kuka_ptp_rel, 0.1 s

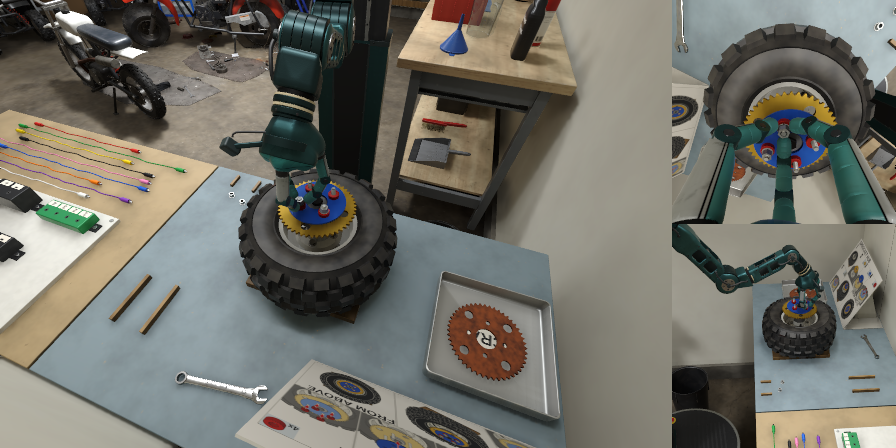R joints -5 28 84 -9 -73 -168, 596 29 220, 0 0 -100, -99 14 0, 17, tips 0 -17 153, 14 8 153, -14 8 152. Torso joints 835. Base. Camera 961 175 615, -63 -13 -77, -22 98 1

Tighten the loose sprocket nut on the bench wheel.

PTP_REL {A1 -0.03, A2 0.00, A3 -0.02, A4 -0.31, A5 -0.05, A6 0.48}
GRIP(0.0)
SET_thumb({thumb_x 0.0, thumb_y 2.0, thumb_z 0.3})
SET_index({index_x -1.8, index_y -1.0, index_z 0.0})
SET_middle({middle_x 1.3, middle_y -0.8, middle_z 0.0})
